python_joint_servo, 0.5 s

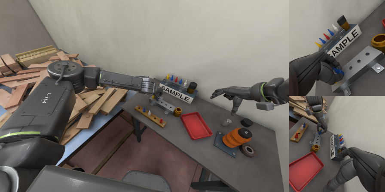R joints 87 83 -75 125 89 -63 12, 445 -277 182, 0 0 -100, 85 53 0, 81, tips 13 -11 103, 20 89 104, 5 90 105, -9 33 56, -18 33 51. L joints 93 27 -108 102 50 -49 67, 552 0 56, 7 -3 -100, -88 46 -8, 9, tips 13 -28 104, 20 -49 105, 5 -49 105, -8 -36 47, -18 -35 42. Torso joints 704. Base. Camera 131 12 514, 67 12 -73, 17 -98 0
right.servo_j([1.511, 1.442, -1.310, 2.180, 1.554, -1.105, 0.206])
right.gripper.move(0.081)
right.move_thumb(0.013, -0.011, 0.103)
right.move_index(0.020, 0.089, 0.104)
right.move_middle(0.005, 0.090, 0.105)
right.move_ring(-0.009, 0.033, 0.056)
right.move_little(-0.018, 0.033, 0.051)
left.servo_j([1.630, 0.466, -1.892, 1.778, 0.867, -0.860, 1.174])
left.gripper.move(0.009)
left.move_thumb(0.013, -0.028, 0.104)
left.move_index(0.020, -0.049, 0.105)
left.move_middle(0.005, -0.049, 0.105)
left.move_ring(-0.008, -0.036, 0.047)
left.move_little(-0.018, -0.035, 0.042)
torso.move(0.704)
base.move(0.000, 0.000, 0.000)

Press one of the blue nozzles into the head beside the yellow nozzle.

right.servo_j([1.511, 1.438, -1.310, 2.175, 1.555, -1.106, 0.204])
right.move_thumb(0.013, -0.010, 0.103)
left.servo_j([1.598, 0.461, -1.900, 1.760, 0.834, -0.847, 1.182])
left.gripper.move(0.000)
left.move_thumb(0.016, -0.048, 0.096)
left.move_index(0.018, -0.038, 0.101)
left.move_middle(0.005, -0.040, 0.101)
left.move_ring(-0.008, -0.035, 0.047)
left.move_little(-0.018, -0.035, 0.043)
